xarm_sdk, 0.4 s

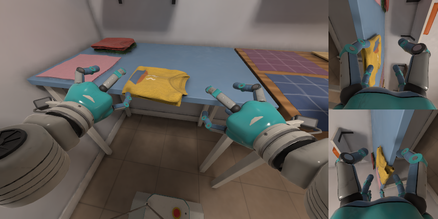R 376 -94 850, 91 29 -28, -40 61 -69, 81, tips 0 -50 123, 45 0 123, 0 45 123, -45 0 123. L 385 185 869, 99 3 -14, 8 71 70, 82, tips 0 50 123, 45 0 124, 0 -45 124, -45 0 123. Base. Head 9 46. Camera 156 12 1031, 69 10 -72, 15 -99 0
right.set_servo_cartesian([376.5, -94.4, 850.0, -112.0, 42.3, -87.3])
right.set_gripper_position(548)
right.move_thumb(0.0, -49.7, 122.9)
right.move_index(44.7, 0.0, 122.9)
right.move_middle(0.0, 45.0, 123.2)
right.move_ring(-44.7, 0.0, 123.0)
left.set_servo_cartesian([385.0, 185.3, 869.0, 101.2, 44.2, 99.8])
left.set_gripper_position(550)
left.move_thumb(0.0, 49.7, 123.4)
left.move_index(45.1, 0.0, 123.5)
left.move_middle(0.0, -45.3, 123.6)
left.move_ring(-44.5, 0.0, 123.2)
base.move(0.0, 0.0, 0.0)
head.move(8.7, 45.9)

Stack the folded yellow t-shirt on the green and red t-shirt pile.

right.set_servo_cartesian([375.7, -47.5, 829.9, -104.8, 43.6, -85.0])
right.set_gripper_position(531)
right.move_thumb(0.0, -46.3, 122.8)
right.move_index(46.1, 0.0, 123.0)
right.move_middle(0.0, 46.3, 123.3)
right.move_ring(-45.9, 0.0, 123.1)
left.set_servo_cartesian([385.8, 180.2, 842.1, 99.2, 44.6, 98.4])
left.set_gripper_position(531)
left.move_thumb(0.0, 46.0, 123.5)
left.move_index(46.1, 0.0, 123.6)
left.move_middle(0.0, -46.3, 123.7)
left.move_ring(-45.7, 0.0, 123.3)
